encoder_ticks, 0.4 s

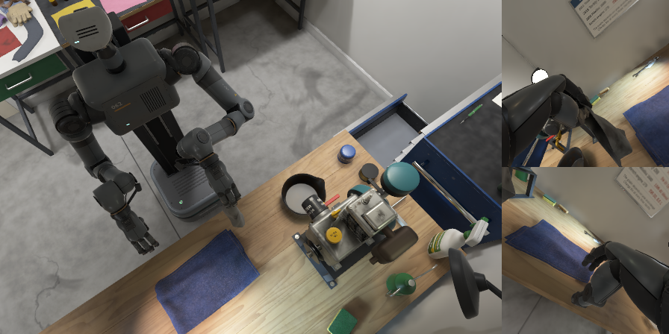R joints 0 13 -12 135 0 -87 18, 503 -218 974, 16 1 -99, 99 0 16, 60, tips 17 9 124, 27 85 125, 6 85 125, -16 85 121. L joints 35 28 -37 123 -3 -90 53, 591 78 1103, 43 1 -90, -90 -2 -43, 0, tips 16 -48 119, 24 -57 124, 6 -57 123, -13 -51 121. Torso joints 675. Base. Camera 903 21 2045, -36 18 -91, 54 84 -5
2046,2192,1908,3582,2049,1061,2250,60,17,9,124,27,85,125,6,85,125,-16,85,121,2448,2369,1628,3452,2009,1019,2651,0,16,-48,119,24,-57,124,6,-57,123,-13,-51,121,675,0,0,2048

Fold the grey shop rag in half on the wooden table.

2045,2192,1908,3583,2049,1060,2250,60,17,8,124,27,85,125,6,85,125,-16,86,121,2421,2370,1615,3510,1987,980,2654,0,21,-69,107,22,-37,115,6,-48,119,-13,-51,121,675,28,0,2048
